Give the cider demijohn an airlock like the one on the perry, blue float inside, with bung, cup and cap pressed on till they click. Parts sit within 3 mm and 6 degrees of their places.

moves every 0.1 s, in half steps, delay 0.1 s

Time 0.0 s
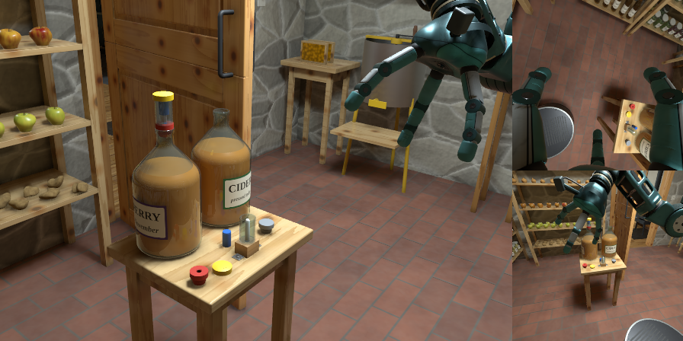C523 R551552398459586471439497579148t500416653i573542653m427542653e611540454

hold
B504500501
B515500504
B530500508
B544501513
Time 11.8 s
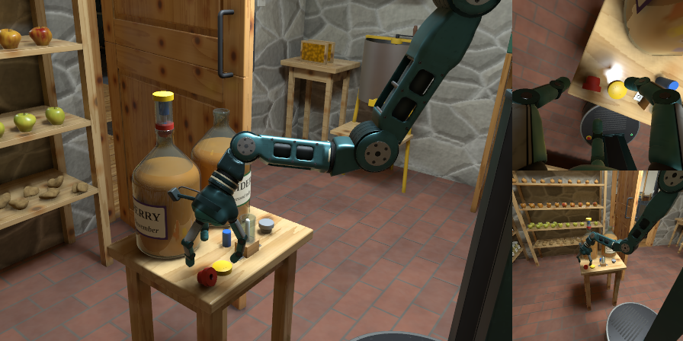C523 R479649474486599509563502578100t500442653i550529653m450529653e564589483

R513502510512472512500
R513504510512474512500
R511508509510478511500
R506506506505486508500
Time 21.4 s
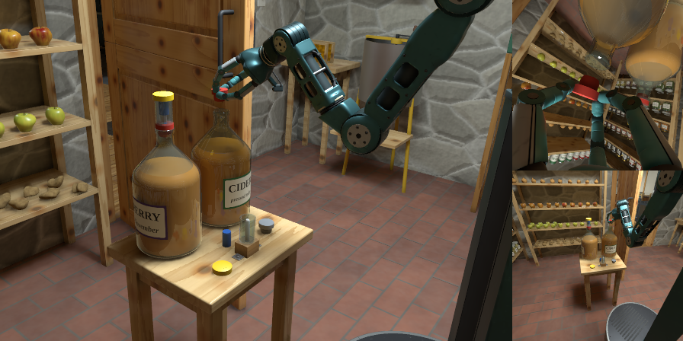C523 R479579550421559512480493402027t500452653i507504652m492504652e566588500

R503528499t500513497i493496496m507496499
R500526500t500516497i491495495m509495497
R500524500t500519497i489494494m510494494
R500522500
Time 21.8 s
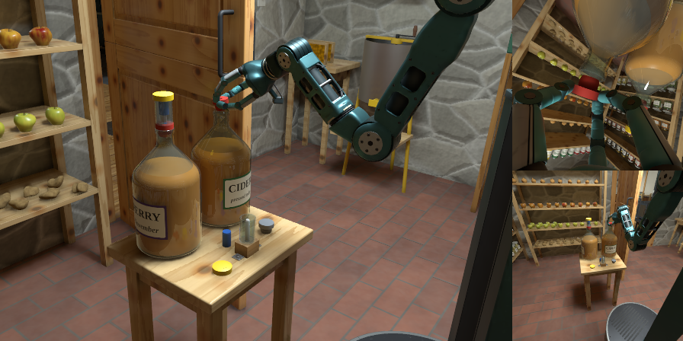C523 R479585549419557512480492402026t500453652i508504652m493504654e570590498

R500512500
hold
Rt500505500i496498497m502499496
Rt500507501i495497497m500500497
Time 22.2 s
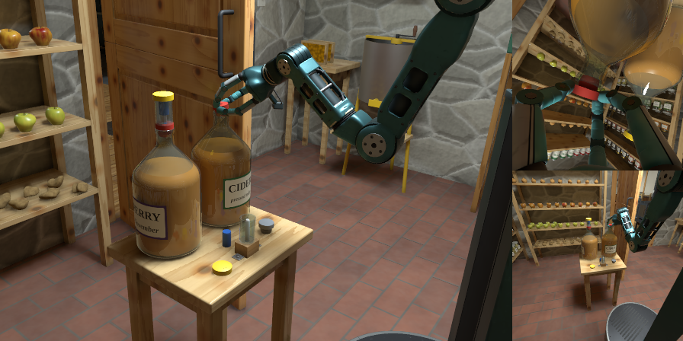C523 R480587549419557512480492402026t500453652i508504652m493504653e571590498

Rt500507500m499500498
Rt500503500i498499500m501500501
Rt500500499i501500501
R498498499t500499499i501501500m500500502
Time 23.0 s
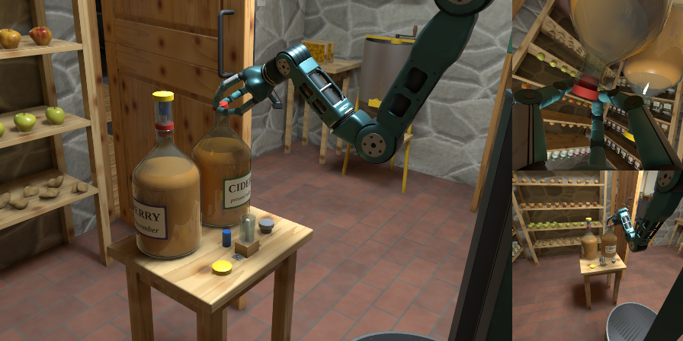C523 R479587549419557512480492402032t500449652i510506652m491505653e570590498

Rt500486500i524514500m477513499
Rt500484500i529517500m471517500
Rt500483500i527516500m471517500
Rt500486500i521512500m477513500
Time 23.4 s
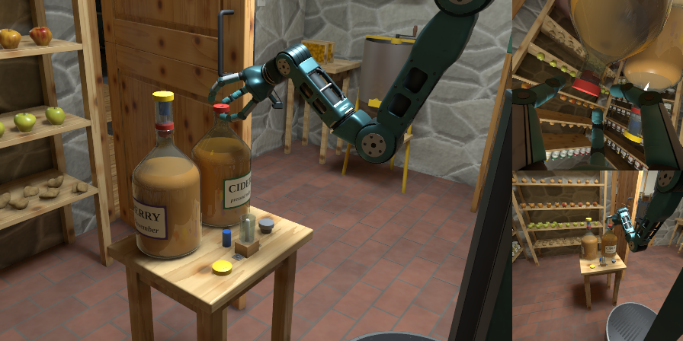C523 R479587549419557512480492402082t500433653i536521653m466519653e570590498

Rt500492500
R500496500t500507500i495497499m505497499
R500480500t500522500i490494500
R500464500501498498500t500522500i490494500m510494500
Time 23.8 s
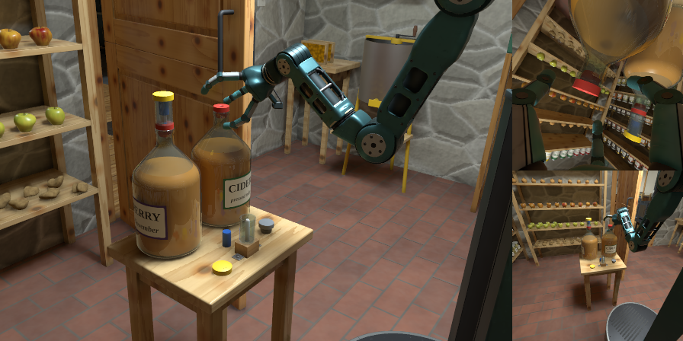C523 R479587549419557512480492402104t500427653i547527652m454527653e570590498

R500464500503492488500t500516499i490494500m510494500
R499478502505486477500t500508500i491495500m509495500
R499488502507482469500t500506500i495497500m504497500
R499494502507480469500t500507500i496498500m504498500
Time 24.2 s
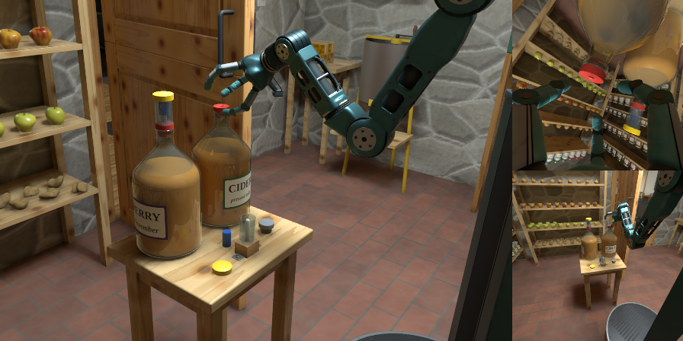C523 R480581549424565509486497401072t500448652i535520653m465520653e563586502

R497494501507480469500t500512500
R498496503507480469500t500512500i498499500
R498496503505478468500t500508499i488493497m512493497
R500496504505478468500t500501500i499500500m501500500
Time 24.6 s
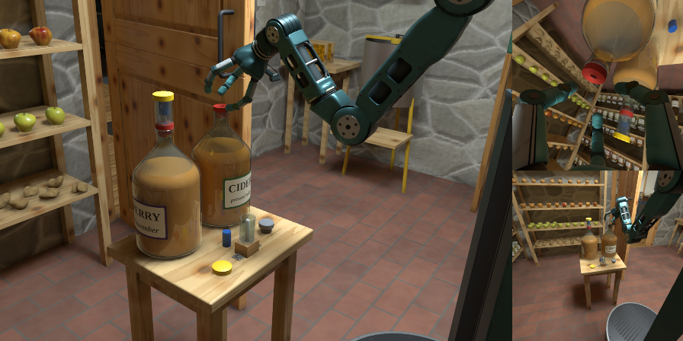C523 R480580550439579503500504400060t500460653i533519653m468519653e555580507

R499496506507480469500t500501500m498501500
R499498506507480469500
R498498508506478471500
R498498508504478470500
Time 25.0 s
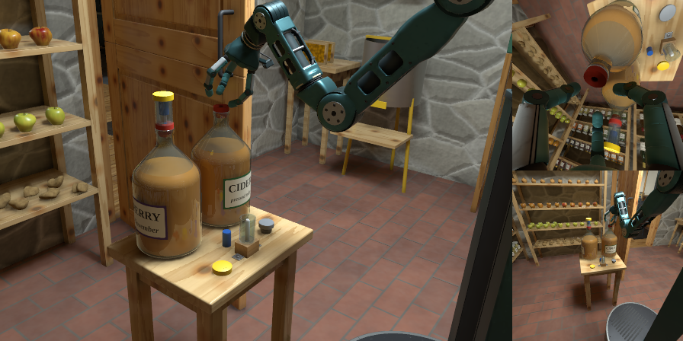C523 R480580551458591499516506402058t500462652i532518653m468518652e547574511

R496500510506478471500
R496500510506478471500
R498502511506478471500
R497500512506480471500
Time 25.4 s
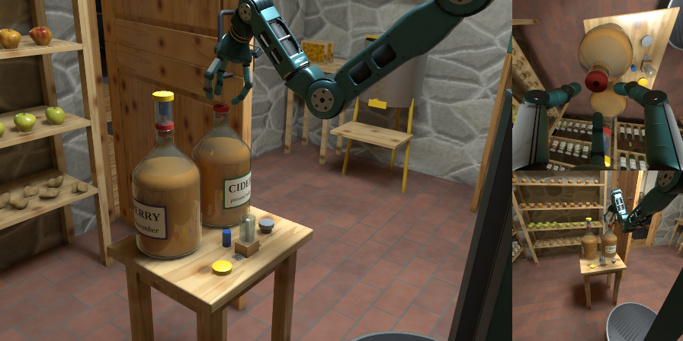C523 R480580553479598497533505406058t500462652i532519653m468519652e541567513

R496502510506480471500
R495502509504482474500
R497502505503488483500
hold
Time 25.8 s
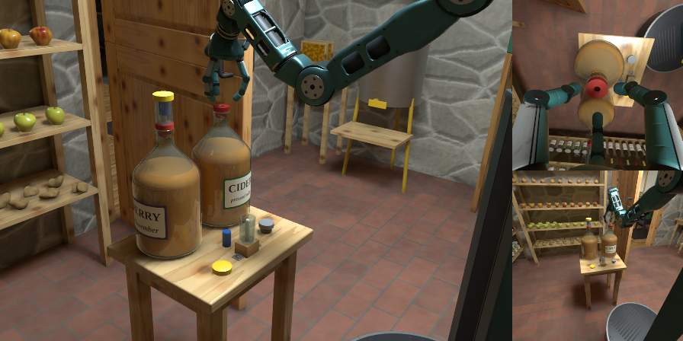C523 R480581555498600499546500411058t500462652i532519653m468519652e536562514

R502500501501498498500
R502502501
hold
hold
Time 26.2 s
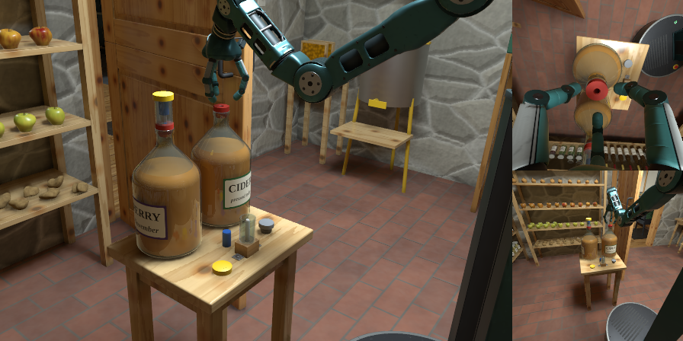C523 R480581555500600500548500412058t500462652i532519653m468519652e536562514

hold
R500512500t500503500i497499500m502499500
R500524500t500504499i495497499m505497499
R498530499t500516495i480488492m519489493
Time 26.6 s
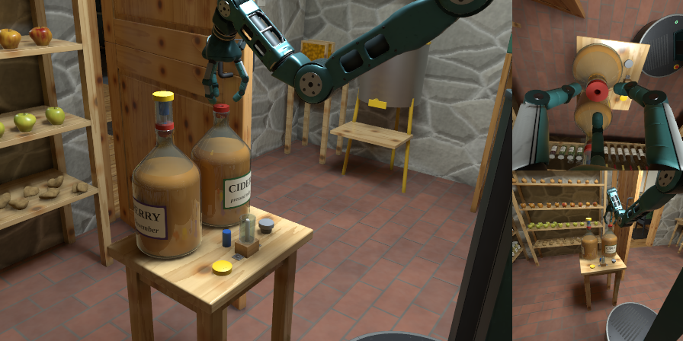C523 R480584555500600500547500412054t500465652i530517652m469518652e537563514

R498528499t500501500i498499500m501499500
R498520499t500511497i487492495m513493496
R501510498t500493503i510506504m491505504
Ri512507505
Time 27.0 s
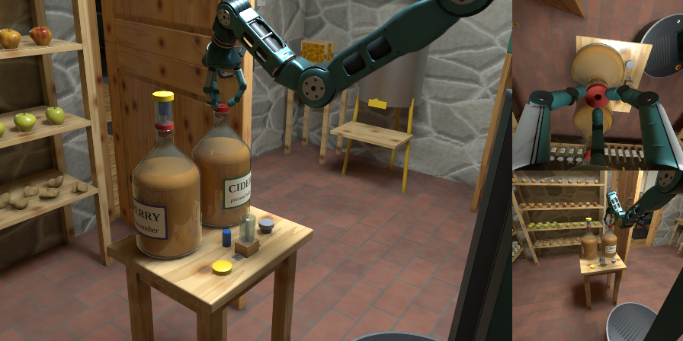C523 R480586555500600500547500412032t500474650i519511648m479512650e538564513

R498512499i516509506m490506503
Ri517510506m495503501
R503512499i517510506m499501500
Ri519511506
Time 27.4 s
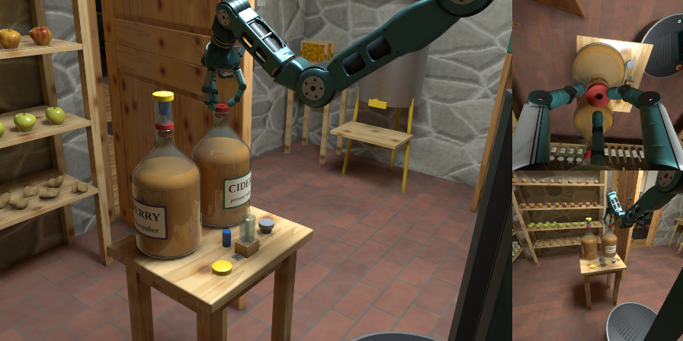C523 R479586555500600501548501412046t500466653i522513649m470517653e537564513

Ri520511506
Ri505503501
Rt500503500i494496499m502499500
Rt500505500i492496498m504497500
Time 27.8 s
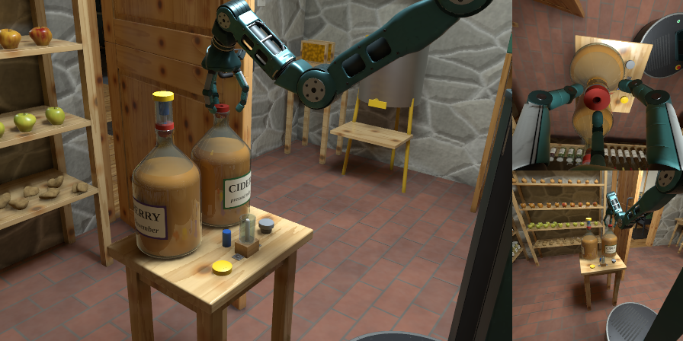C523 R480588555500600500547500412057t500466653i537521654m470517652e538565513

Rt500505500i493496498
Rt500505500i493496499m504497500
Rt500505500m504497500
Rt500501500i495497500m504497500
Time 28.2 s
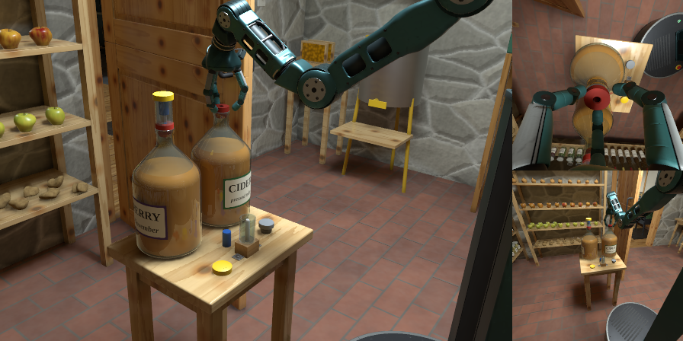C523 R480588555500600500547500412043t500472653i528516653m475514653e538565513

Ri495497500m504497500
Ri495497500m500500499
Ri495497500m499500500
Ri498499500
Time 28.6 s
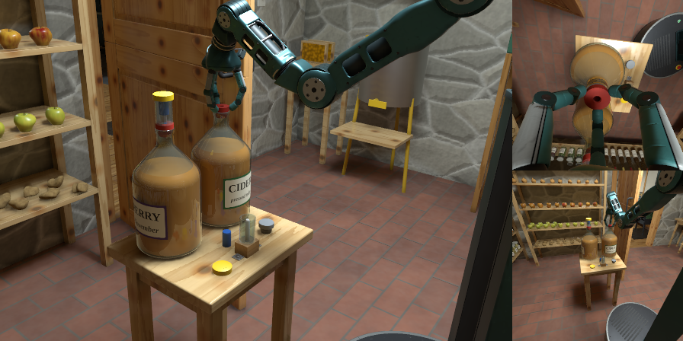C523 R480588555500600500547500412039t500471653i524514653m476514653e538565513

Rt500514495i485491493m518490493
Rt500524489i474485484m530483483
Rt500524489i473484483m529483483
Rt500527486i470482480m532482479
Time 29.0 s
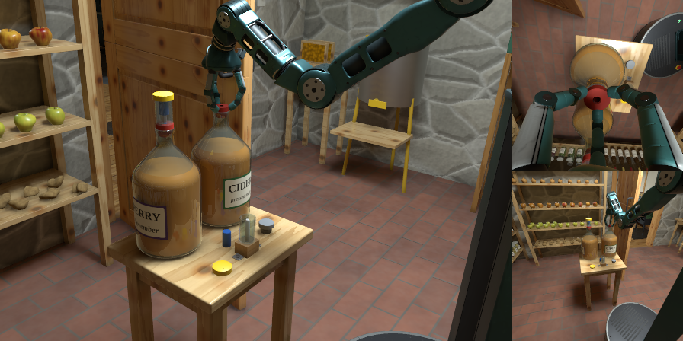C523 R480588555500600500547500412035t500474652i522512652m478513652e538565513

Ri469482480m532481479
Rt500527486i469482479m533481478
Rt500528486i468481478m534480477
R500500500t500529485i467481477m535480476
R500508500i466480476m535479475
R502518501502500501500t500530484m536479474
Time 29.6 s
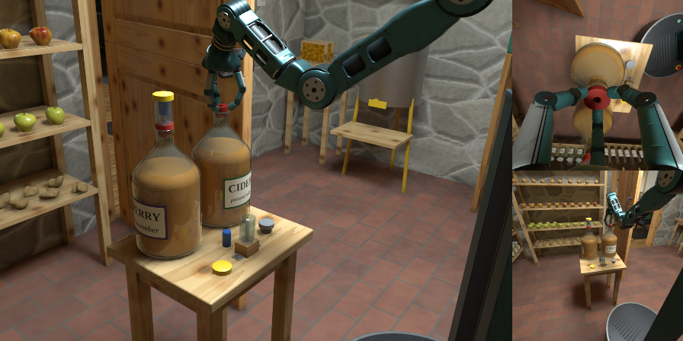C523 R480588555500600500547500412034t500474652i521512652m478513652e538565513

R503526499i465479474m537479473
R503532499t500533481i462478470m540477469
R502534501t500535479i461477469m541476467
R502532501499500497500
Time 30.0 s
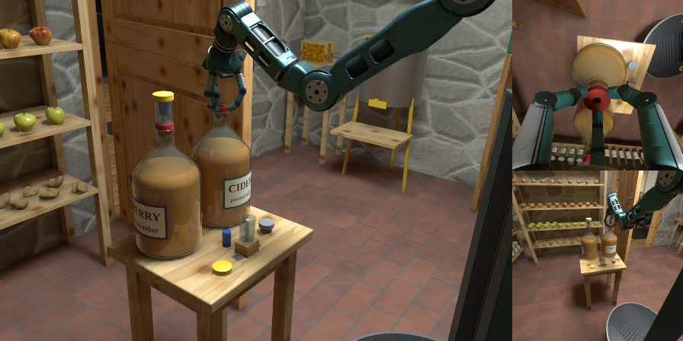C523 R480589555498600502547503412034t500474652i521512651m478513651e539566513

hold
hold
R500522500
R500514500
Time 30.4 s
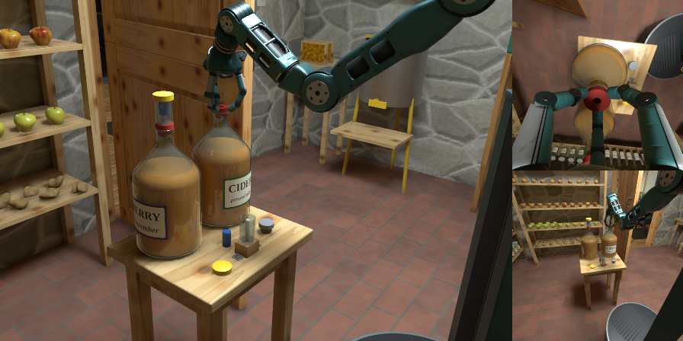C523 R480589555497600502547503412033t500474651i521512651m478513651e539566512

R500508500
R500502500
R500498500498500499500
R500496500
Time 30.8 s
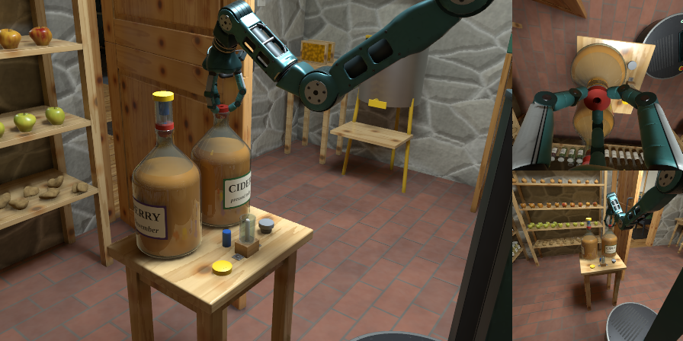C523 R480589555499600501547502412033t500474652i521512651m478512651e539566513

hold
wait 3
R502494501
hold
hold
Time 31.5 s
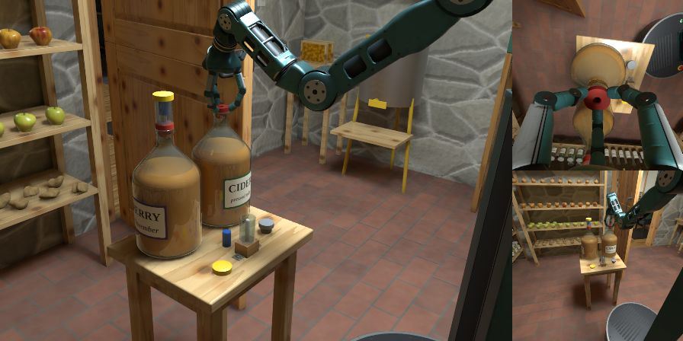C523 R480589555499600501547501412034t500474652i521512651m478513652e539566513

R502496501t500519492i477487488m524486487
R502498501t500499500i499500500m501500500
Ri501500500m499500500
R500498500t500499500m499500500
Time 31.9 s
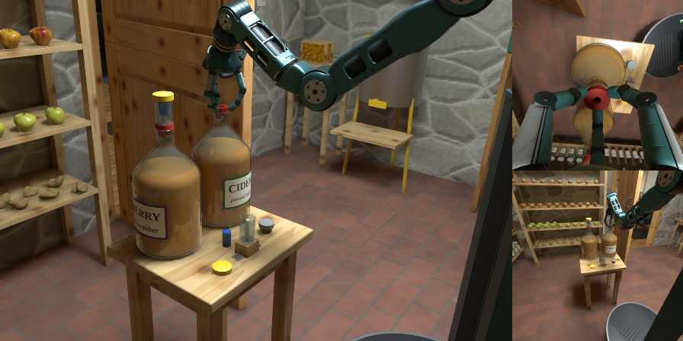C523 R480588555499600501547501412038t500472652i523513652m476514652e539565513

Rt500499499i501501499m499500499
Rt500498499i501501499m499500499
Rt500491500i508505500m492504500
Ri509505501m491505500
Rt500494501i507504501m493504500
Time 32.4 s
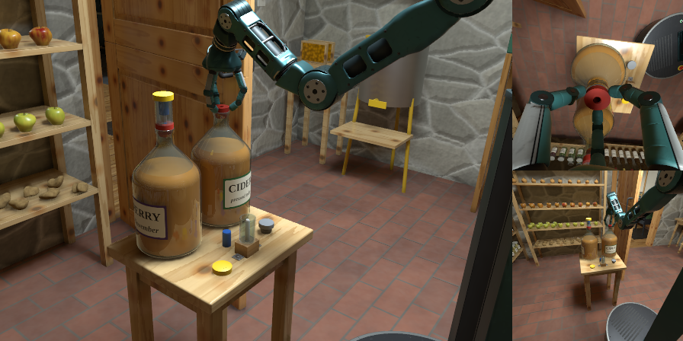C523 R480588555499600501547501412048t500467652i527516652m472516652e539565513

hold
R500502500
R500504500
hold
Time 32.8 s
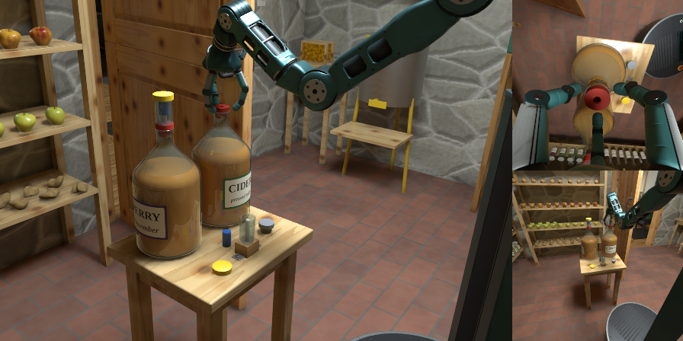C523 R480588555499600501547501412058t500463652i532518652m467519652e539565513

hold
hold
R501480498t500498500i502501500m499501500
R502458497502500501500
R502444485505500510500t500498500
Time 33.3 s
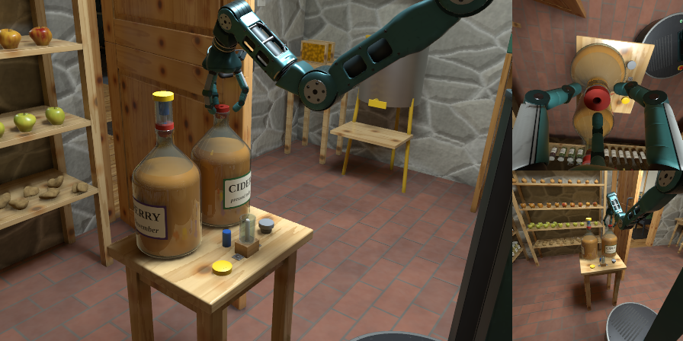C523 R480586555499600501547501412060t500462652i533519652m467519652e538564513

R503450469511502521500
R509472451513502529500
R513496440515502533500
R521516431516502535500
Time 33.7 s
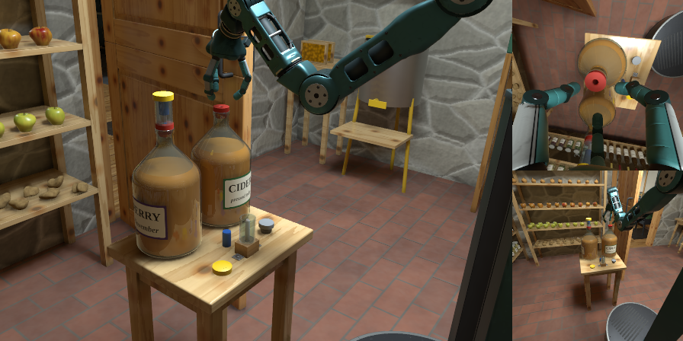C523 R481578548483598508545515412062t500461652i534519652m466520652e543572506

R527530422514502534500
R532548417509500531500
R534564415505500526500
R534580422500500519500
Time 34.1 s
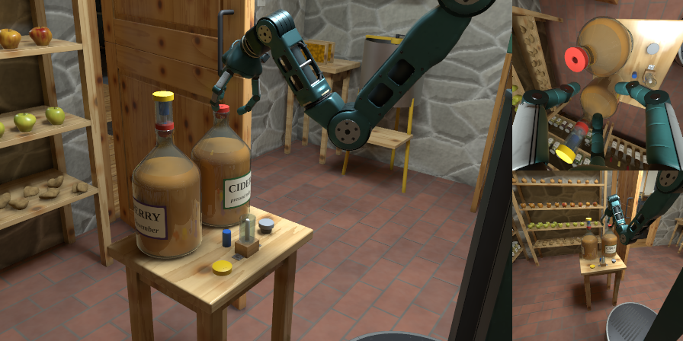C523 R486585532461590517539533414062t500461652i534519652m466520652e562588492

R531588430495500511500
R530594439491500506500
R531598446489498503500
R530600451487498502500
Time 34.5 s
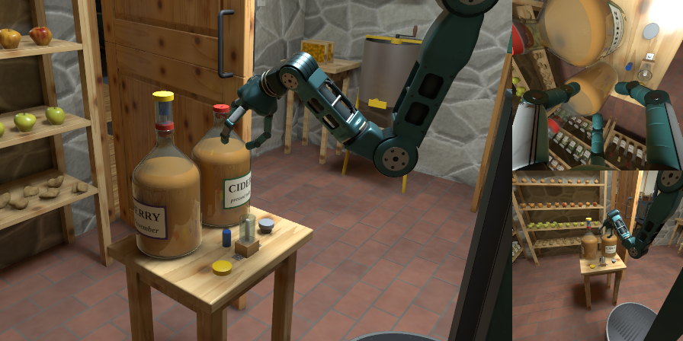C523 R492603518453587514535533413062t500461652i534519652m466520652e583594485

R529602452487498502500
R528602458488496500500
R523600467490496501500
R516586477493498500500
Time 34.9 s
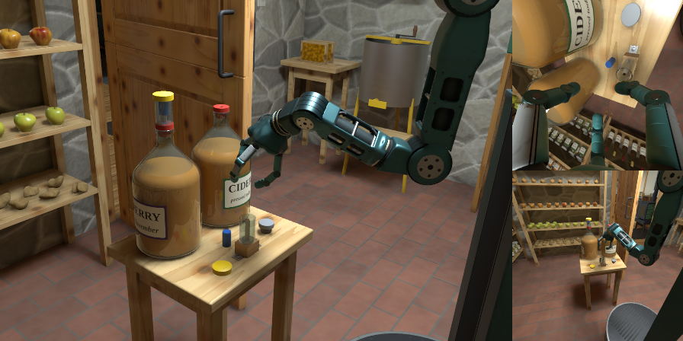C523 R498624509453588506537526411062t500461652i534520652m466520652e596595483

R510566487496498500500
R505538496
R503516499
R500504500
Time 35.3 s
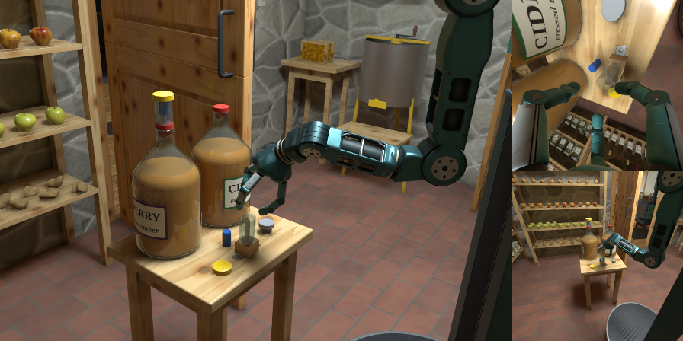C523 R500636507453588503538524411062t500461652i534520652m466520652e599595482

hold
hold
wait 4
R500498500
hold
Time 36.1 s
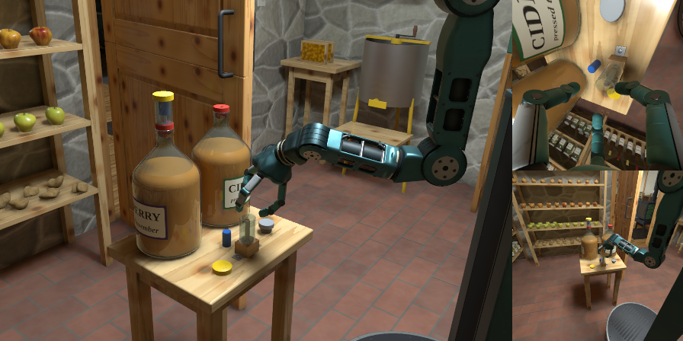C523 R500636506453588503538524411062t500461652i534520652m466520652e599595482

hold
hold
R500524500t500501500i499499500m501500500
R502548501499500502500t500509498i489494497m510494498
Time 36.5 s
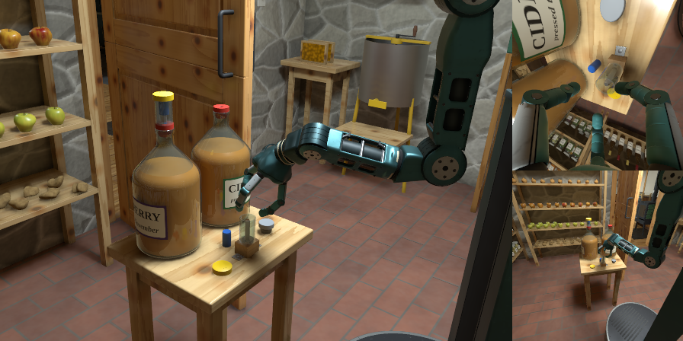C523 R500637507453588503538524411062t500461652i534519652m466520652e599595482

R503562499t500502500i498499500m501499500
R502556501t500507498i491495498m508495498
R500536500t500497501i504502501m497502501
R500516500
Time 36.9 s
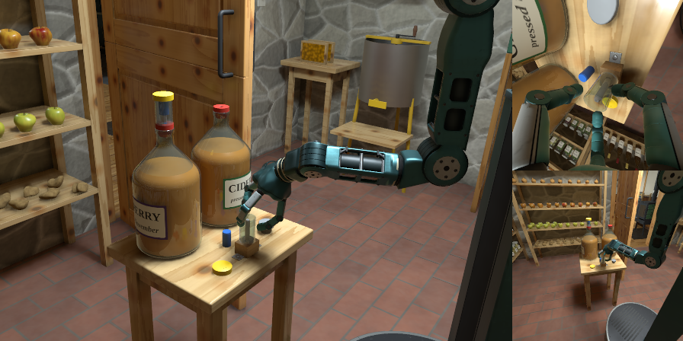C523 R500648507452588503538524411047t500467651i527515651m472516651e600595482

R500504500
hold
hold
R500502500t500503500i499499500m502499500
Rt500505500i497498500m504498500
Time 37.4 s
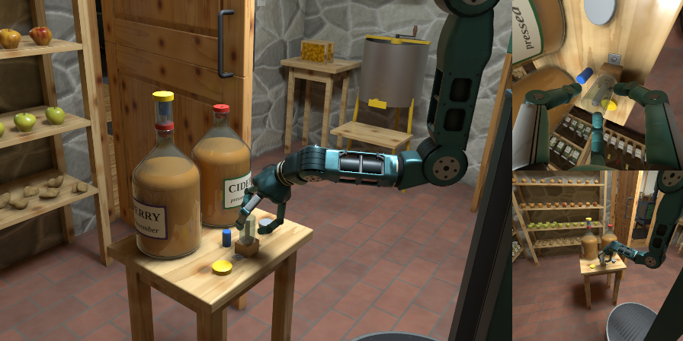C523 R500648507452588503538524411056t500464652i531518652m469518652e600595482

R498502499
Rt500505500i497498500m504498500
R500500500t500505500i497498500m503498500
Rt500505500m503498500
